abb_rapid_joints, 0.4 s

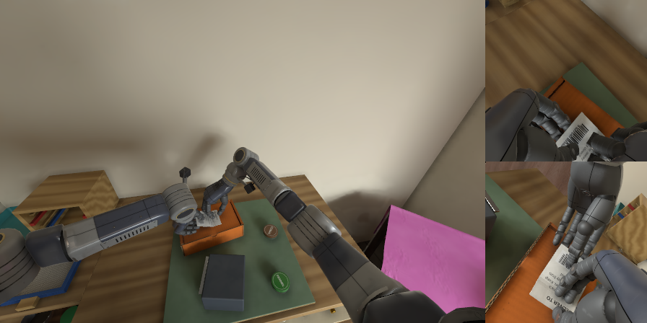R joints 1 69 -40 29 77 -88 -84, 603 -13 90, -1 5 -100, -19 98 5, 11, tips 16 36 123, 23 62 126, 6 61 125, -10 40 67, -21 39 59. L joints 23 80 -95 86 55 -77 153, 578 47 104, 31 -55 -77, -31 -83 46, 5, tips 16 -39 124, 21 -63 125, 4 -54 126, -12 -54 122, -27 -56 109. Torso joints 615. Base. Camera 121 -18 645, 81 -16 -56, -19 -98 0
T_ROB_R: MoveAbsJ [1.4,69.4,-40.1,29.0,76.9,-87.8,-84.1], vmax, fine, tool0;
T_ROB_R: g_MoveTo 10.6;
T_ROB_R: Set_thumb [15.9,35.7,123.4];
T_ROB_R: Set_index [23.5,61.7,125.7];
T_ROB_R: Set_middle [6.4,60.9,124.9];
T_ROB_R: Set_ring [-9.8,40.1,66.5];
T_ROB_R: Set_little [-21.2,39.4,59.5];
T_ROB_L: MoveAbsJ [23.1,80.5,-94.8,85.6,55.3,-76.8,152.7], vmax, fine, tool0;
T_ROB_L: g_MoveTo 4.8;
T_ROB_L: Set_thumb [15.9,-38.6,123.8];
T_ROB_L: Set_index [20.9,-63.4,124.9];
T_ROB_L: Set_middle [4.3,-53.5,126.2];
T_ROB_L: Set_ring [-12.3,-54.2,121.9];
T_ROB_L: Set_little [-27.1,-56.3,109.3];
Set_torso [615.2];
Set_base [0.0,0.0,0.0];

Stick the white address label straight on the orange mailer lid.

T_ROB_R: MoveAbsJ [1.3,69.3,-40.2,28.5,76.7,-87.7,-84.3], vmax, fine, tool0;
T_ROB_R: g_MoveTo 13.8;
T_ROB_R: Set_thumb [14.9,32.2,125.6];
T_ROB_R: Set_index [23.5,61.1,125.9];
T_ROB_R: Set_middle [6.4,61.1,125.0];
T_ROB_R: Set_ring [-10.1,40.3,66.1];
T_ROB_R: Set_little [-20.9,39.4,59.5];
T_ROB_L: MoveAbsJ [29.8,83.0,-94.2,90.4,57.8,-77.1,150.3], vmax, fine, tool0;
T_ROB_L: g_MoveTo 20.5;
T_ROB_L: Set_thumb [15.3,-31.4,123.8];
T_ROB_L: Set_index [20.9,-72.7,124.9];
T_ROB_L: Set_middle [4.3,-62.1,125.2];
T_ROB_L: Set_ring [-12.3,-61.7,121.9];
T_ROB_L: Set_little [-27.3,-64.8,109.3];
Set_torso [613.7];
